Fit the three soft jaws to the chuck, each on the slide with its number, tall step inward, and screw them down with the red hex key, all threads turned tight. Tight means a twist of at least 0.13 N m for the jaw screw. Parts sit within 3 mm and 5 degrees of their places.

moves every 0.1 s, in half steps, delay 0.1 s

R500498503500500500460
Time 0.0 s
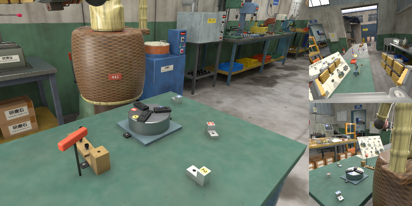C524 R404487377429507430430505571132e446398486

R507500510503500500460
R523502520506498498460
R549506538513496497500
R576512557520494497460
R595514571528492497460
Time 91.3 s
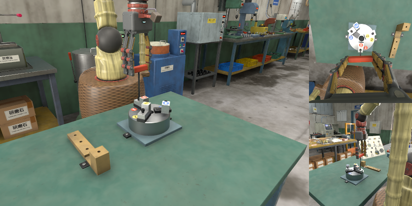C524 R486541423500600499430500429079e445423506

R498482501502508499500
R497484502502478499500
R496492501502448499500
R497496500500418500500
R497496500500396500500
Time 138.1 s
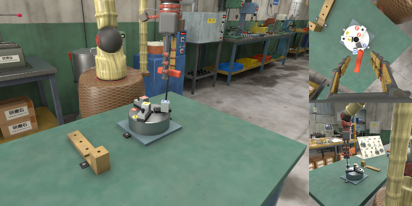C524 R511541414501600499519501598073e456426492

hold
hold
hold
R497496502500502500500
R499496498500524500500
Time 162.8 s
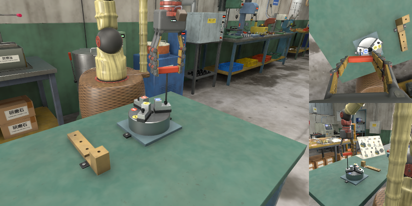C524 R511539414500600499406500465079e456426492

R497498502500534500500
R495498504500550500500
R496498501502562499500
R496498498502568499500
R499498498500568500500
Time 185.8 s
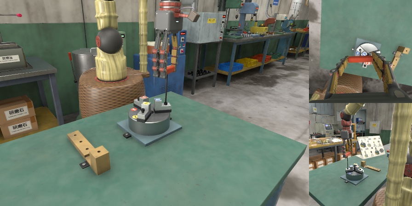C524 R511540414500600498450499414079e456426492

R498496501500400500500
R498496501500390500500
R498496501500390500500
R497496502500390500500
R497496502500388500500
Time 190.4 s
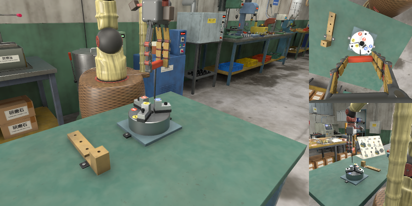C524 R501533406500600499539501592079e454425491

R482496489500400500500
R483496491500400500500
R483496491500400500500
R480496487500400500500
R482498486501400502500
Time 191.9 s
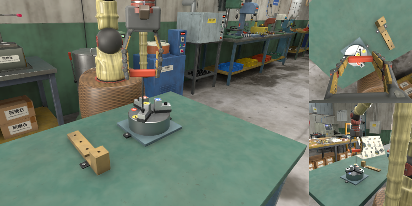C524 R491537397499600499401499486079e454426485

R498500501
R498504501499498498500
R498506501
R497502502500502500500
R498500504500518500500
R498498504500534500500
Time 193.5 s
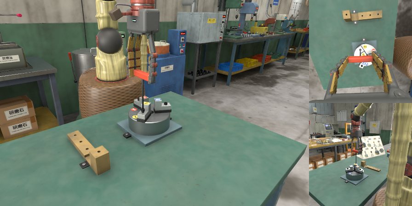C524 R491539397500600500443500583079e454427485

R497504502500528500500
R497504502
hold
hold
R497498502500524500500
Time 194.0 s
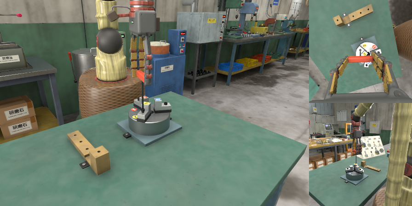C524 R491540397501600500464500593079e454427484

R498498501500554500500
R498498501500582500500
R497498500500604500500
R496500501499616498500
R496500501499618498500
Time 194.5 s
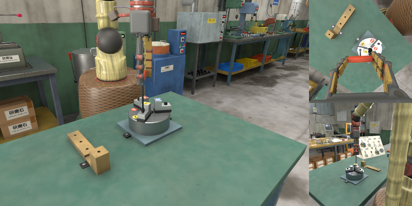C524 R491540397501600500521500598079e454427484

R497498502500616500500
R498498501500616500500
R497498502500618500500
R497498502499618498500
R497498502499618498500
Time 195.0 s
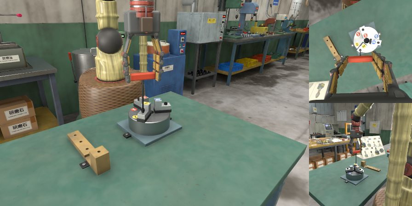C524 R491540397501600499597499524079e453426485

R498498501500618500500
R498498501500616500500
R497498502499616498500
R497498502499618498500
R498498501499618498500
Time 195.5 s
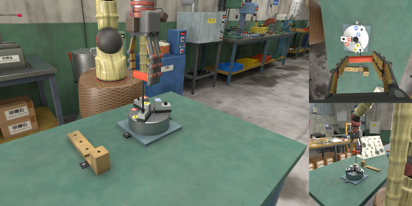C524 R491540397500600498565498424079e453426486

R498500501500618500500
R497500500500618500500
R497500500499616498500
R496498501499612498500
R498498501499594498500
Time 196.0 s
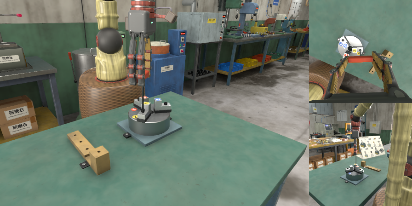C524 R491540397499600499461498408079e454427485

R498498501500568500500
R498490501500536500500
R498484501500506500500
R498484501499476498500
R497490502499450498500
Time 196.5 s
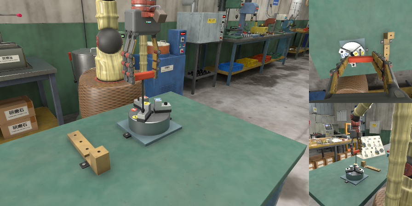C524 R491539397499600499420499440079e454426485

R496494501500420500500
R497496500500396500500
R498498501500386500500
R497496502500384500500
R497496502500382500500
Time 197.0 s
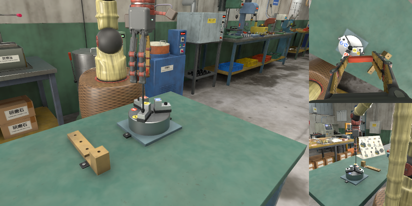C524 R491539397500600498487498401079e453426486

R497496502500382500500
R497498502500384500500
R496496501500384500500
R497496500500384500500
R498496501500382500500
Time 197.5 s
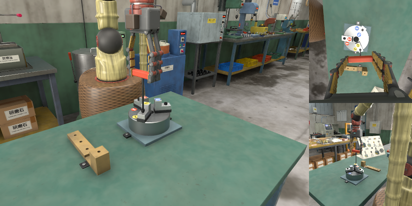C524 R491538397501600498583498444079e453426486

R497498502500382500500
R497496502500384500500
R497496502500384500500
R498496501500382500500
R497498500500382500500
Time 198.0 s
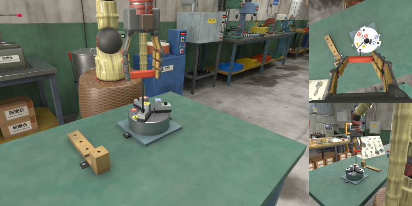C524 R491538397502600499587499549079e453426486

R497496500497384500500
R497496502497384500500
R497496502500382500500
R498496501500382500500
R497498500500382500500
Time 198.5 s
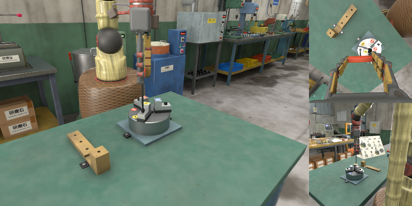C524 R491538397501600500495500600079e453426485

R497498502500384500500
R497496502500388500500
R498496501500408500500
R498498501500434500500
R498504501499464498500
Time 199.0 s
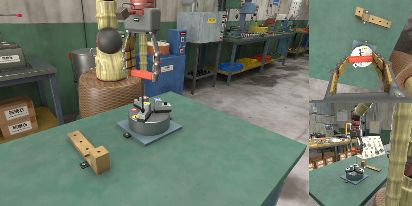C524 R491539397500600500412500547079e454426485

R497510502499488498500
hold
R498500501500500500500
hold
hold
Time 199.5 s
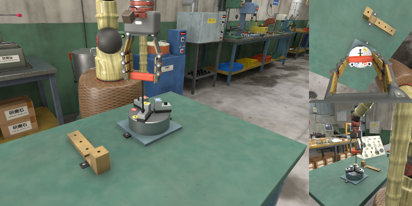C524 R491540397500600500405500532079e454427484

R497498502499524498500
R496498501499554498500
R496498501499584498500
R497498500500604500500
R498498501500614500500
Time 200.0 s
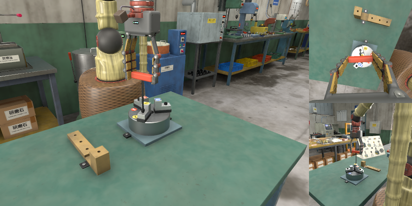C524 R491540397501600500423501564079e454427484

R498498501500616500500
R497498502499618498500
R496498501499618498500
R497498500500616500500
R497498500500616500500
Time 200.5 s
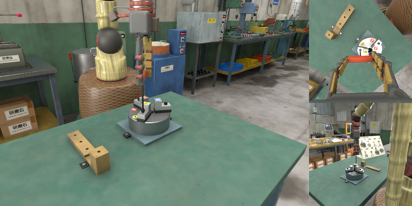C524 R491540397501600499522500597079e453427485

R497498502500618500500
R497498502499618498500
R497498502499616498500
R498498501500616500500
R498498501500618500500
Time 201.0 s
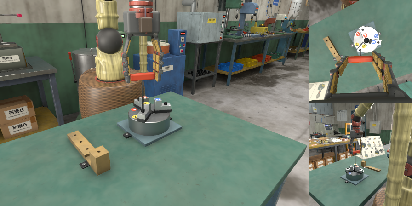C524 R491540397502600499597499524079e453426485

R498498501500618500500
R497498502499618498500
R497498502499616498500
R497498502500616500500
R498498501500618500500
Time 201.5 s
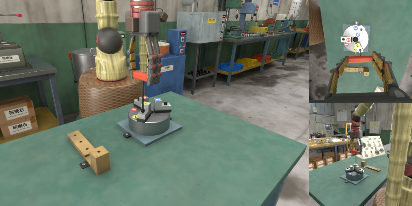C524 R491540397501600498564498423079e453426485

R498498501500618500500
R498498501499616498500
R497498502499616498500
R498498501500614500500
R497498500500594500500
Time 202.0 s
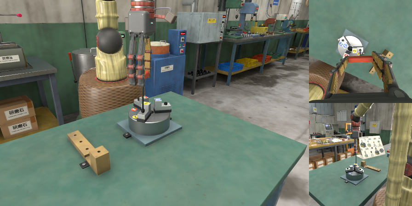C524 R491540397500600498460498408079e454427485

R497498500500566500500
R496490501499536498500
R497484502499508498500
R498484501500476500500
R498490501500448500500
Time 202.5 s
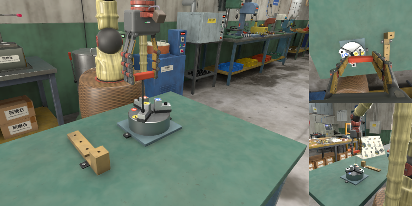C524 R491539397500600499420499440079e454426485

R498496501500418500500
R497496502500394500500
R497496502500386500500
R497496502500384500500
R497496502500384500500
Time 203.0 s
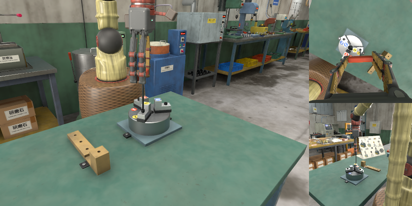C524 R491539397500600499487498401079e453426486

R497496500500384500500
R497498500500384500500
R497498502500382500500
R497496502500382500500
R497496502500384500500
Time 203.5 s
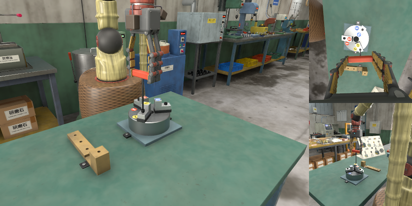C524 R491539397501600498583499444079e453426486

R498496501500384500500
R498498501500382500500
R497496500500382500500
R496496501500384500500
R497496502500384500500
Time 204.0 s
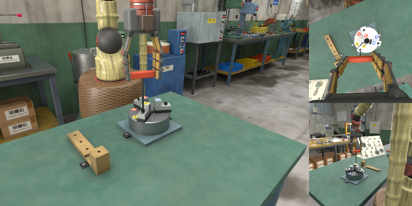C524 R491539397501600499587499549079e453426486

R497496502500382500500
R498496501500382500500
R498496501500382500500
R498498501497382500500
R498498501499384498500
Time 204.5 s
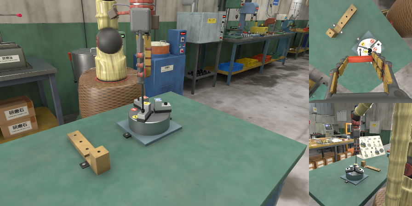C524 R491539397501600500494500600079e454426485

R497496502500384500500
R496496501500388500500
R497496500500408500500
R498498501500434500500
R497504502500464500500
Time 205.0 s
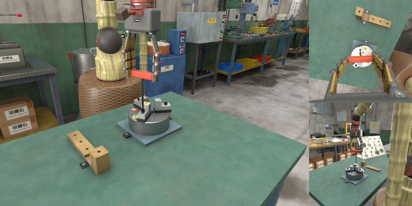C524 R491539397500600500412500547079e454427485

R497510502
R497506502499498498500
hold
hold
R498498501500500500500
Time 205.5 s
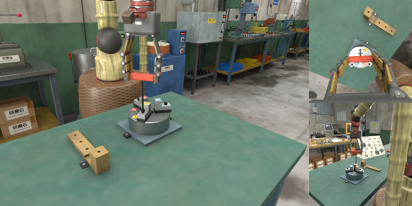C524 R491540397500600500405500532079e454427484

R498498501500504500500
R498498501500524500500
R497498502500550500500
R496498501499582498500
R496498501499606498500
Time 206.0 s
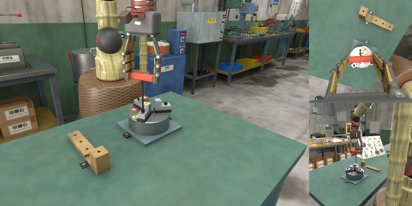C524 R491540397500600500413500549079e454427484

R497498500500616500500
R497498500500616500500
R498498501500616500500
R497498502500616500500
R497498502499618498500
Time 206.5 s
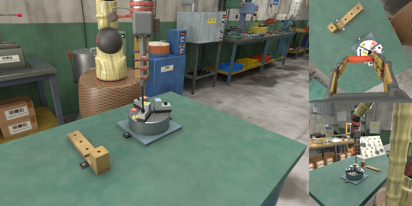C524 R491541397501600500500500600079e454427484

R497498502499618498500
R498498501500616500500
R497498500500616500500
R496498501500618500500
R497498502499618498500
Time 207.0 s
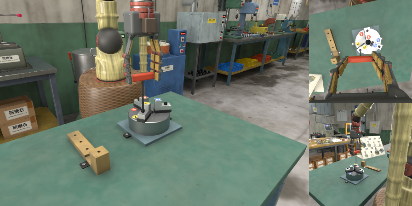C524 R491541397501600499590500545079e454427485

R497498502499616498500
R497498502500616500500
R498498501500618500500
R498498501500618500500
R497498502500618500500
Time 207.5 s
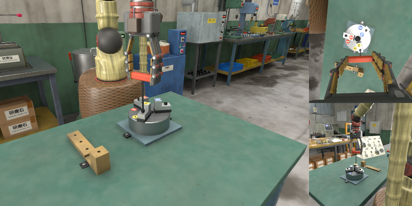C524 R491541397501600498579498439079e454427485

R497498502499616498500
R497498502499616498500
R498498501500618500500
R498498501500618500500
R498498501500612500500
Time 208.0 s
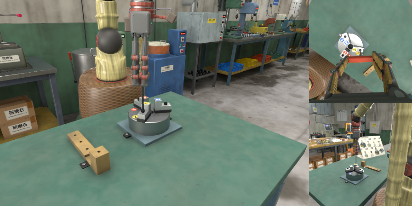C524 R491541397500600498481498402079e454427485

R497498500499592498500
R497498500500566500500
R497490500500536500500
R498482501500508500500
R497482502499476498500
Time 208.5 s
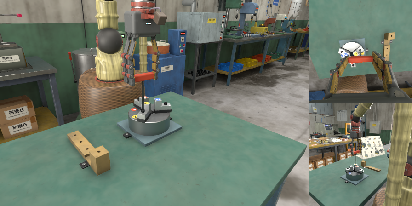C524 R491541397499600499420499440079e454427484

R497492502499448498500
R497496502500418500500
R498498501500396500500
R498498501500386500500
R497496502500384500500
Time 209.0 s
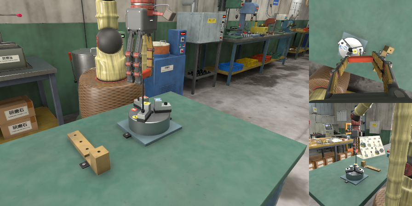C524 R491539397500600499466499406079e454426485

R497494502500384500500
R496496501500384500500
R496498501500382500500
R498498501500382500500
R498496501500384500500
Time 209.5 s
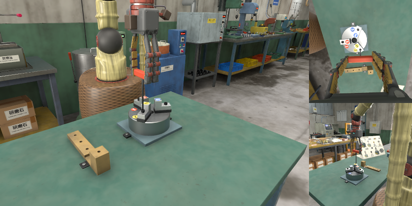C524 R491539397501600498569498427079e453426486

R497496502500384500500
R497496502500384500500
R497496502500382500500
R497496500500382500500
R497498500500384500500
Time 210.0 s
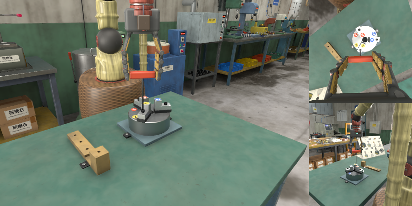C524 R491539397501600499596499529079e453426486

R498498501500384500500
R497496502500382500500
R497496502499382498500
R497496502499382498500
R497496502498384501500
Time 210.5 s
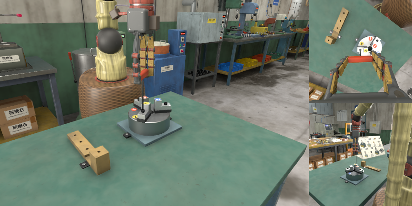C524 R491539397501600500517500599079e453426485

R498496501498384501500
R498496501500382500500
R497496500500386500500
R497496500500408500500
R498498501500434500500
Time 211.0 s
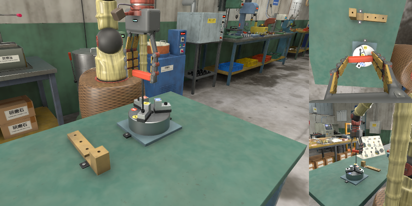C524 R491539397500600500420500560079e454426485

R497504502500464500500
R497510502
R497508502
hold
hold
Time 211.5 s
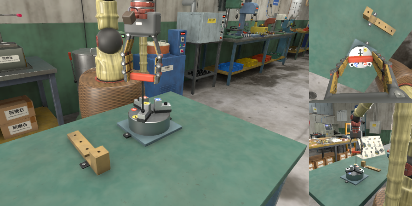C524 R491541397500600500405500532079e454427484

R497498502500524500500
R498498501500552500500
R497498500500582500500
R496498501500606500500
R496498501499616498500
